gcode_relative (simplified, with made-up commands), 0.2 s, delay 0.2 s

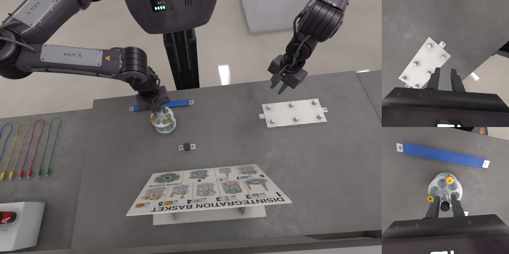R 328 -126 128, 0 0 -100, -19 98 0, 26. L 330 338 156, 0 0 -100, -84 -54 0, 25. Base. Camera 708 6 790, -40 -2 -92, 14 99 -9

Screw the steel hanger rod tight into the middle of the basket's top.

T1 G91 G1 X0.1 Y0.4 Z-0.4 A0.0 B0.0 C6.5 S23.0
